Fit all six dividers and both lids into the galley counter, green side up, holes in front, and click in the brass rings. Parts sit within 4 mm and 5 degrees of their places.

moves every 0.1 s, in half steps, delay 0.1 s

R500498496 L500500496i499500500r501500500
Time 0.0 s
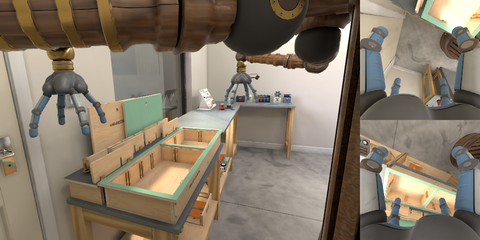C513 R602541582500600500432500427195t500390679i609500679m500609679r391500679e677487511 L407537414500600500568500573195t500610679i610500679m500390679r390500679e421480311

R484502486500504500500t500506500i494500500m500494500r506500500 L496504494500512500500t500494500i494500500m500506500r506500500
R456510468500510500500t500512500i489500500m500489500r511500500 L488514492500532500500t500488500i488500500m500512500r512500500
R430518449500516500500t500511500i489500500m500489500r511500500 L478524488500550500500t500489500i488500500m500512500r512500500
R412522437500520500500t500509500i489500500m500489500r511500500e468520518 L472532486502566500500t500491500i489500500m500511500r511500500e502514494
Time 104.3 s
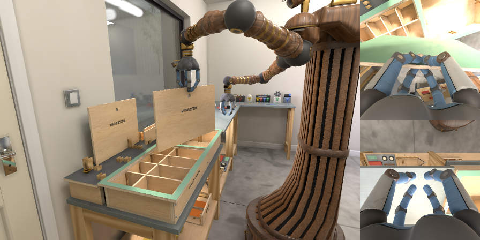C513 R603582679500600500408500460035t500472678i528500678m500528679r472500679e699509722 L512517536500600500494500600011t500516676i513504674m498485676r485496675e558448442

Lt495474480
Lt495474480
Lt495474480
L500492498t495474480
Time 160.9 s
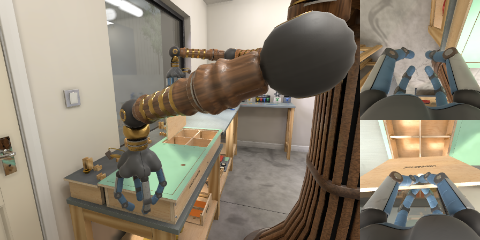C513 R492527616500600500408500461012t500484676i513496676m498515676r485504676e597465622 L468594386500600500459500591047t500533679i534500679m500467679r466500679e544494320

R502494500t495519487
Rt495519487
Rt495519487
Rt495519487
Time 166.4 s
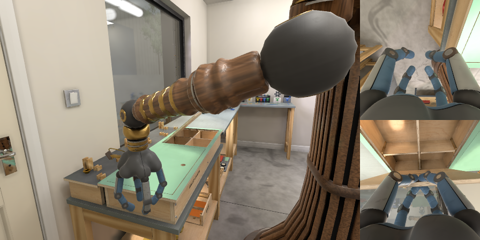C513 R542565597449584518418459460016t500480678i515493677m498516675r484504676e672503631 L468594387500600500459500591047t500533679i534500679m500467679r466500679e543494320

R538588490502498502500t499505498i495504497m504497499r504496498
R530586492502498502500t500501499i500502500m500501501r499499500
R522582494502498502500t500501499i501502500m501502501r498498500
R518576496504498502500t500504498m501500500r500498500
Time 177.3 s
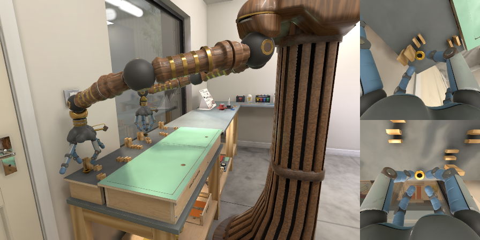C513 R430595622500600500408500460048t500466679i534500679m500534679r467500679e533502627 L382595474500600500598500480047t500533679i646500657m500466679r354500657e469496421

hold
hold
R502520502 L502518500500508500500
R500540504502502500500 L500538500500514502500
R500542504 L500542500500512502500
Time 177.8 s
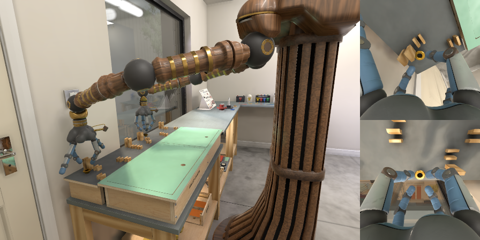C513 R430598622500600500408500460048t500466679i534500679m500534679r467500679e532505624 L382598474501600500597500476047t500533679i646500657m500466679r354500657e469499422

R500532502 L500530500
R504526500 L502524500500502500500
R506522500 L504522500
R506512500 L506514500
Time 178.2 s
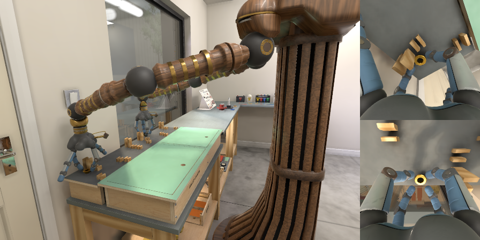C513 R429606623500600500408500461048t500466679i534500679m500534679r467500679e531508622 L382606474500600500596500472047t500533679i646500657m500466679r354500657e469503425

R504504500
hold
Rt500503500i497500500m500497500r503500500 Lt500498500m500503500
Rt500506500i495500500m500495500r505500500 Lt500496500m500505500
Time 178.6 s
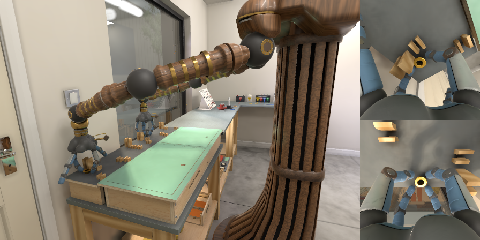C513 R429607623500600501408500461048t500466679i534500679m500534679r467500679e531508621 L382607474500600500596500472047t500533679i646500657m500467679r354500657e469504425

Rm500495500r505500500 Lt500496500
Rt500506500i495500500m500494500r506500500 Lt500496500m500505500
Ri495500500m500495500r505500500 Lt500496500m500505500
Rt500503498i496500498m500496498r504500498 Lt500499500m500501500
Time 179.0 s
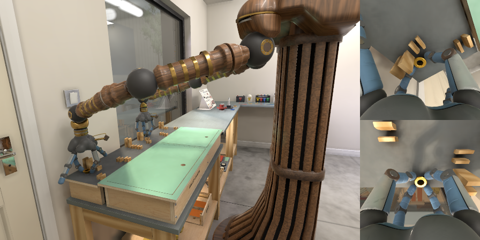C513 R429607623500600501408500461035t500473679i528500679m500528679r473500679e531508621 L382607474500600500596500472037t500528679i646500657m500472679r354500657e469504425

Rt500505498i493500497m500493497r507500497 Lt500497499i497500503m500505498r503500502
Rt500504498i495500497m500495497r505500497 Lt500495498i493500506m500508497r507500506
Ri496500498r504500498 Li492500506r508500506
Rr503500499 Li492500506r508500506
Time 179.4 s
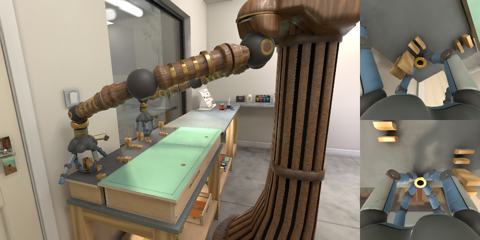C513 R429607623500600501408500461031t500475679i526500678m500526678r475500678e531508621 L382607474500600500596500472032t500526678i644500659m500475678r357500660e469504425

Li492500506r508500506
Li492500505m500506497r508500505
Lt500495498i492500505r508500505
R504492500 L502496500i492500505r508500505
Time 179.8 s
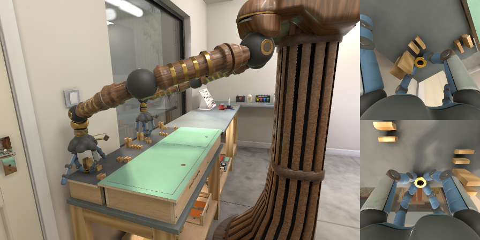C513 R429607623500600501408500461031t500475679i526500678m500526678r475500678e531508621 L382607474500600500596500472031t500526678i632500668m500475678r368500668e469504425

R504464500 L502490494i494500504r506500504
R510436498e502468518 L504484488i494500504r506500504e498490504
R538444490e526472544 L504470490t500496498i494500503r505500503
R568466484e548490560 L504458496
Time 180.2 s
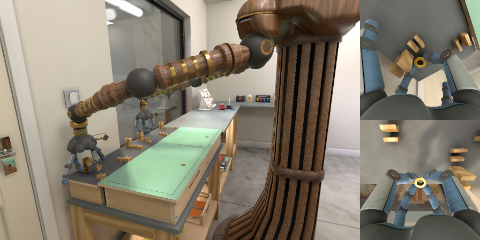C513 R431599622500600501408500461031t500475678i526500678m500526678r475500678e535503629 L382605473500600500596500472031t500526678i624500673m500475678r376500673e469501423

R584484483t500504498i495500498m501494498r505500497e562502564 L506444500
R598490481i494500498r506500497e570506565 L514424502
R610496475e576510561 L530412504
R612498473t500504498e574510553 L560432504
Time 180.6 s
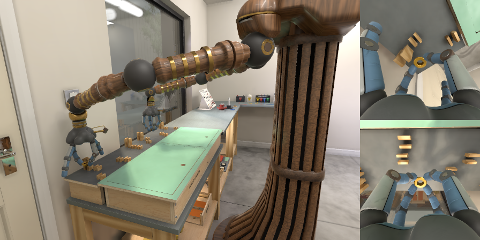C513 R447596619499600501408500461031t500475678i526500678m500526678r476500678e548503642 L383595473500600500596500472031t500526678i621500674m500475678r378500674e469495418

R610500473e570510545 L590464507
R612500473e570510541 L608492509
R616500473e574508539 L616504511
R620502473e576510535 L622512511
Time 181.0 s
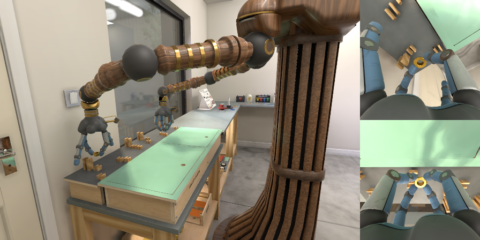C513 R471595613499600501408499461031t500475678i526500678m500526679r476500678e566504654 L400585474499600500596501472031t500526678i621500674m500475678r378500674e473488403

R622500471e576508531 L624512511
R622500471e574506527 L624512513
R622500473e578506525 L622512513
R622502471e576506521 L622514511
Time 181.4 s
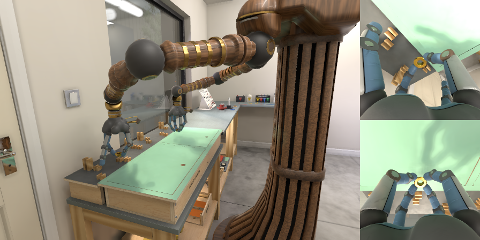C513 R500595606499600501408499461031t500475678i526500678m500526679r476500678e589505663 L429588477499600500596501472031t500526678i621500674m500475678r378500674e480487389

R620500471e576504517 L622514511
R620500471m500493497r505500498e576502515 L624514511
R618500471e576504511 L622512511
R600508475e564506506 L622512511
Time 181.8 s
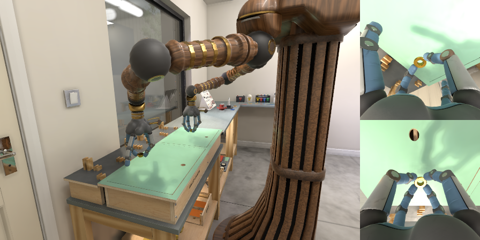C513 R526596601499600501408499461031t500475678i526500678m500526679r476500678e607506667 L455591480499600500596501472031t500526678i621500674m500475678r378500674e484489384

R576516481 L620512511
R544514490m500495498r503500499 L620514511
R516506496t500503499i496500498m500496498r502500499 L618514511
L598518509
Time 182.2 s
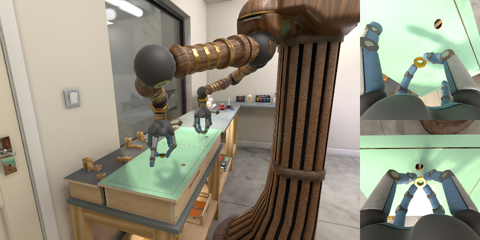C513 R539598597499600501408500461031t500475678i526500678m500526679r475500678e614507667 L482594483499600500596501472031t500526678i621500674m500475678r378500674e486495383

Rr503500499 L574524507e498530514
L542518502
hold
L504498498
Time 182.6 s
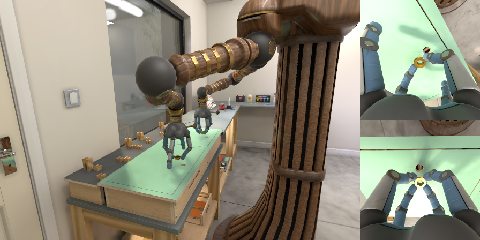C513 R539598597500600501408500461031t500475679i526500678m500526678r475500678e614507667 L495598484500600500596501472031t500526678i621500674m500475678r378500674e486499384

hold
hold
L500500500
hold
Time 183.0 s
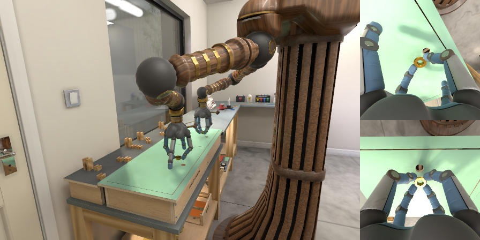C513 R539598597500600501408500461031t500475679i526500678m500526679r475500678e614507667 L495598484500600500596500472031t500526678i621500674m500475678r378500674e486499384

hold
R500500498 L500500498
hold
L500500498
hold
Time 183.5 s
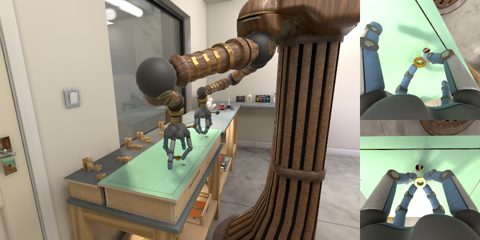C513 R539598597500600501408500461031t500475679i526500678m500526679r475500678e613508667 L495598484500600500596500472031t500526678i621500674m500475678r378500674e486499384

hold
R518508494 L516508492
R534516490498498500500 L530518486
R536518488 L532520486
R526516492 L526518490
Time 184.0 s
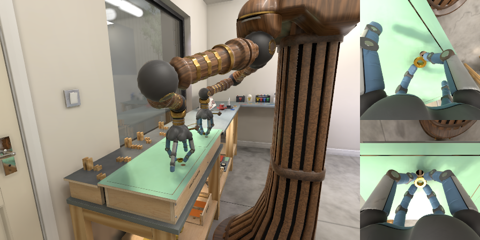C513 R544601596500600500408500460031t500475679i526500678m500526679r475500678e618509667 L499601482500600500596500472031t500526678i621500674m500475678r378500674e488502382

R514516494 L514518496
R504516498 L504516498498500500500
R500510500 L500510498
Rt500502499i497500499m501497499r503500499 Lm501504498
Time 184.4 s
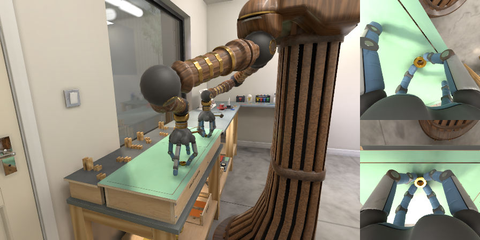C513 R546604595500600500408500460031t500475678i526500678m500526679r475500678e619511666 L501605482500600500596500472031t500526678i621500674m500475678r378500674e488504383

Rt500501500i499500500m500499500r501500500 Lt500499500m500501500
Rt500499500i501500500m500501500r499500500 Lt500501500m500499500
Rt500498500i501500500r498500500 Lt500502500m500499500
Rt500497500i502500500m500502500r497500500 Lt500503500m500498500
Rt500497500i503500500m500503500r497500500 Lt500503500m500497500
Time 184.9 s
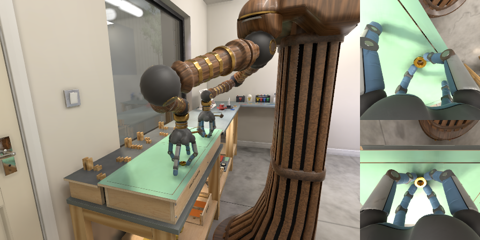C513 R546604595500600500408500460033t500474678i528500679m500527678r474500678e619511666 L501605481500600500596500472032t500526678i621500674m500475678r378500674e488505383

Rt500493500i507500500m500507500r493500500 Lt500507501i505500498m500492501r496500498
Rt500491500i508500500m500509500r491500500 Lt500508501i513500492m500491501r486500492
Rt500491501i508500501m500508501r491500501 Lt500509502i519500488m500490502r484500490
Rt500494501m500506501 Lt500508502i517500488m500492502r485500489
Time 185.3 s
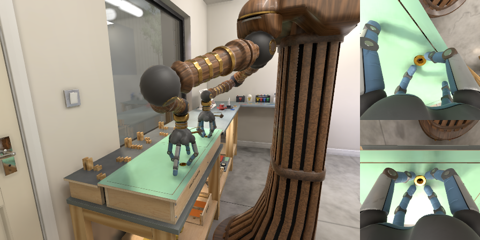C513 R546605595500600500408500460047t500467678i534500678m500533678r468500678e619511666 L501605481500600500596500472043t500532678i628500670m500469678r370500670e488505383

R502498500t500498501i501500501m500502501r498500501 L502498500i513500491m500493502r489500492
R502484500t500502500i496500499m500497499r503500499 L502488500t500501501i508500494m500499501r491500493
R502472498t500506498i492500497m500492497r508500497 L502476500t500495499i500500501m500506498r499500499e494482498
R502476498 L502468498t500493498i494500505m500509497r508500506e494478500
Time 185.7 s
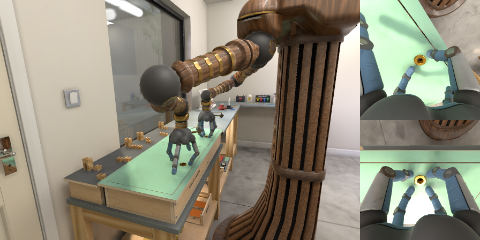C513 R546602595500600500408500460050t500465679i534500678m500535678r466500678e619509667 L501603482500600500596500472053t500536679i645500658m500464679r356500659e488503383

Rt500500501i501500501m500501501r499500501 L502470498t500495498i492500507m500508497r508500506e494478498
Rt500499501i501500501m500501501r498500501 L502482500t500502501i504500497m500497502r495500496
Rt500502499i497500499m500497499r502500499
Rt500499500i502500501m500502501r497500501 Lm500495502
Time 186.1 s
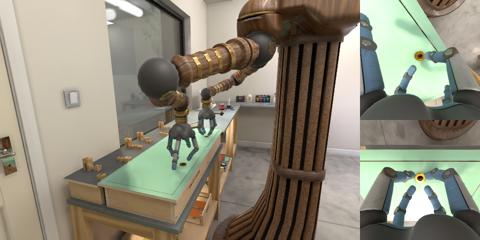C513 R546600595500600500408500460045t500467678i531500678m500532678r469500677e619509667 L501598482500600500596500472043t500532678i641500662m500470678r359500662e487500383

hold
Rr496500502 L502498498
Rt500499501
hold
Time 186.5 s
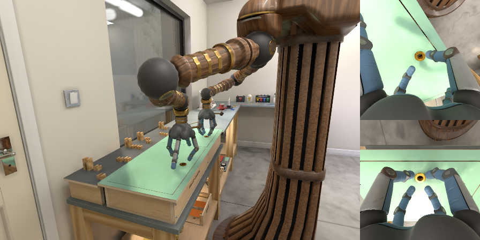C513 R546600595500600500408500460047t500466679i533500679m500533678r466500679e619509667 L501598481500600500596500472048t500534679i646500658m500467679r354500658e487500382

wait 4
Lt500496500i495500504m500500501r505500504
Lt500483500i475499518m500501505r528499520
Lt500459494i429497533m500502508r571498532
Lt500449485i404495528m499502509r596497528
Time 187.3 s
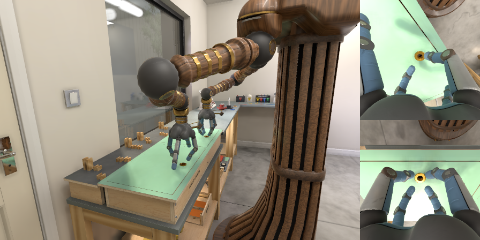C513 R546600595500600500408500460047t500466679i533500679m500533678r466500679e619509667 L501598481500600500596500472031t500516679i621499675m500466684r380499677e487500382

L502498498t500458482i412496514r586497513
Lr553498501
Lt500491494
Lt500498498i490500498r509500498
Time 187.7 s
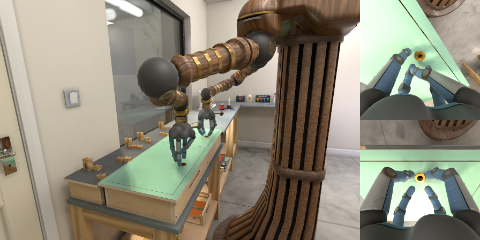C513 R546600595500600500408500460047t500466679i533500679m500533678r466500679e619509667 L501598481500600500596500472000t500476663i536495690m499466690r464496690e487500382

Lt500505504i485502489m500507491r512501490
Lt500510507i493503471m501507471r507503470
Lt500516511i499504452m501501451r502503451
Lt500521514i512503455m501494450r490503454
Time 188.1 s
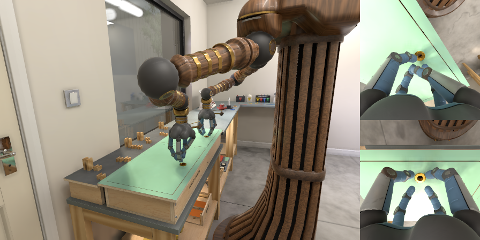C513 R546600595500600500408500460047t500466679i533500679m500533678r466500679e619509667 L501598481500600500596500472000t500477663i520498661m499466671r479499661e487500382

Lt500521514i513502472m501501462r487501472
Lt500511506m500496489
Li505500497m500497497r495500497
hold
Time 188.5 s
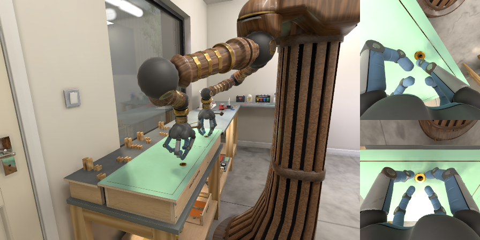C513 R546600595500600500408500460047t500466679i533500679m500533678r466500679e619509667 L501598481500600500596500472013t500499678i533500633m500467634r467500633e487500382

Rt500506500i495500500m500495500r505500500 L502508500i501500499
Rt500511500i489500500m500490500r511500500 L504526500
R502506498t500512500i488500500m500489500r512500500 L504534500502502500500
R502518498t500513500i488500500m500488500r512500500 L502528500
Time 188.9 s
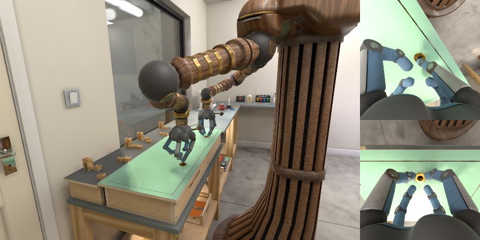C513 R546601595500600500408500460030t500476679i525500679m500526679r474500679e619509667 L501603482500600500596500471015t500500679i534500632m500466632r466500632e488503383

R504526498t500504498i494500497m500494497r506500497 L502522498
R502526498t500516491i477500487m500477487r523500487 L502518498
R502524500502500500500t500502500i499500500m500500501r500500501 L502520498
R504530500t500514494i479500489m500480490r521501489 L502522498
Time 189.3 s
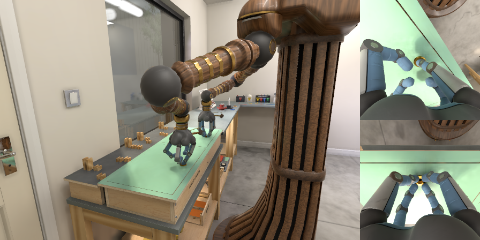C513 R546604595500600500408500460018t500483677i520500678m500520678r479500678e619511666 L501606481500600500596500471012t500497677i534500632m500466632r466500632e489505383

R504534500t500526483i461500472m500461472r539500472 L498526500
Rt500535472i450500455m500450455r550500455 L496532500
Ri450500456m500450456 L494534502t500508505
Lt500513508
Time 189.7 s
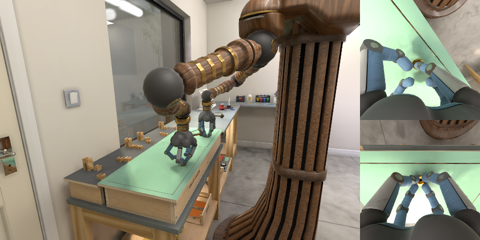C513 R546604595499600501408499460017t500484677i519500678m500521678r480501678e618511666 L503608481500600501596500471005t500490673i534500632m500466632r466500632e489506383

hold
Lt500513508
Lt500519510
Lt500520511
Lt500522511
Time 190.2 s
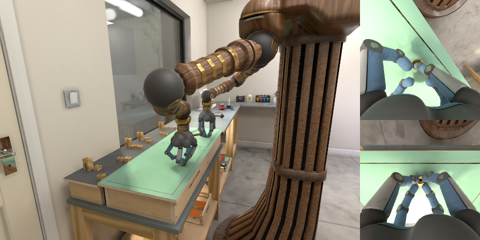C513 R546604595499600500408499460017t500484677i520500678m501521678r480501678e619511666 L503608481500600501596500471006t500491673i534500632m500466632r466500632e489507383

R502524500 L490518502t500519510e496502508
R502506500 L492498502t500520510
R502482498t500531476i454500461m499453461r546499461 L496476500t500522511
R506458498t500514489i473500481m499473481r527499481 L504456498t500519509
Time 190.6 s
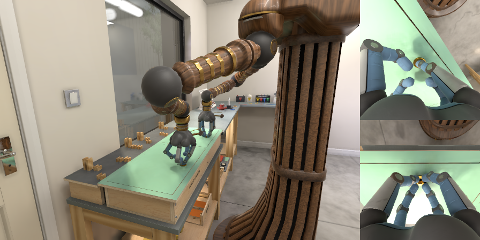C513 R546604595500600500408500461017t500484677i520500678m501520678r480501678e619511666 L501606482500600500596500471015t500500679i534500632m500466632r466500632e488505383

R510432496t500494499i499501497m499499497r500499497 L514436494
R514420494t500486502i510501501m499509501r490499501e496452512 L518420492t500506502e494452494
R512422494t500484503i512501502m500511501r489499501e496452512 L514418494t500489495e490448496
R508432496t500490503i512500503m500511503r489500503e496460510 L508422496t500486494e492452496
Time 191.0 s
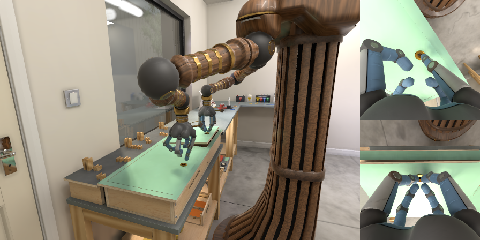C513 R547592595500600500408500461020t500479676i519500676m500519676r481500676e619505668 L502594481500600500596500471031t500516686i534500632m500466632r466500632e488498381

R506452498i505500501 L504444498t500487494e496466498
R502478498t500501500i501500500 L502474498
hold
hold
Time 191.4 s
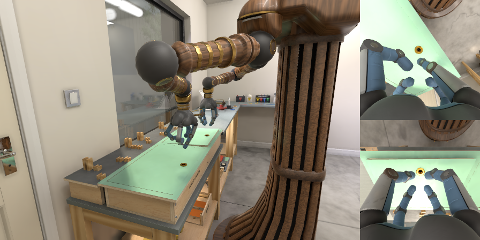C513 R549582594500600500408500460041t500470679i530500679m500530679r470500679e619498669 L503582480500600500596500471016t500501679i534500632m500466632r466500632e487490380

hold
R522518482496500494500
R542534466494500488500
R550540460494500484500
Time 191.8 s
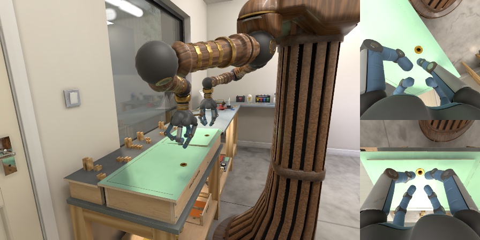C513 R552585592503600498408502460040t500470679i530500679m500530679r470500679e619501669 L503582480500600500596500471015t500501679i534500632m500466632r466500632e487490380

R550540458492500484500 L502500500
R548542460492500484500
R544540464494500484500
R530540476496500490500
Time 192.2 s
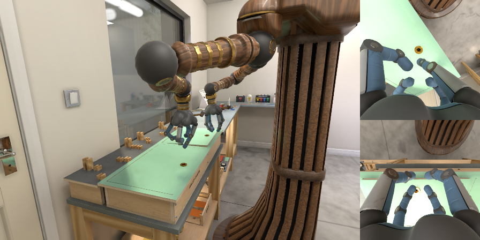C513 R563594583515599494409511460040t500470679i530500679m500530679r470500679e617509667 L503582481500600500596500471015t500501679i534500632m500466632r466500632e487490380

R514540486498500494500
R502532496
R494522502
R490512504
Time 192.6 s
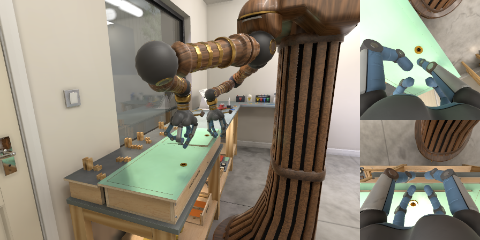C513 R565601581519598492410515460040t500470679i530500679m500530679r470500679e616513665 L503582481500600500596500471015t500501679i534500632m500466632r466500632e487490380

R490504504
R490500504
R490500504
R492500504
